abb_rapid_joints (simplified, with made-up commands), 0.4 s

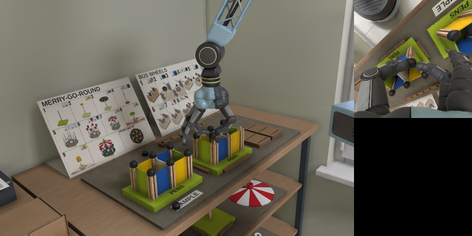R joints -22 41 14 112 -20 29 -23, 571 331 149, 0 0 -100, 30 95 0, 16, tips 0 -23 159, 30 96 176, 0 17 161, -30 96 176. Torso joints 619. Camera -377 849 627, 86 -36 -36, -40 -91 -5
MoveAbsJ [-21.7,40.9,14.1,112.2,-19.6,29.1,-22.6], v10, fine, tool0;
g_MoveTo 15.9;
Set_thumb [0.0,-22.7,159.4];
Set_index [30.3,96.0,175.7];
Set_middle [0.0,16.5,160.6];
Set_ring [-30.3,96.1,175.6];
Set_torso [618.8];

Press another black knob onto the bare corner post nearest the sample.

MoveAbsJ [-22.2,41.8,13.4,113.0,-20.1,27.3,-22.1], v40, fine, tool0;
g_MoveTo 1.1;
Set_thumb [0.0,0.3,144.3];
Set_index [30.3,95.8,175.8];
Set_middle [0.0,-16.5,135.6];
Set_ring [-30.3,94.4,176.6];
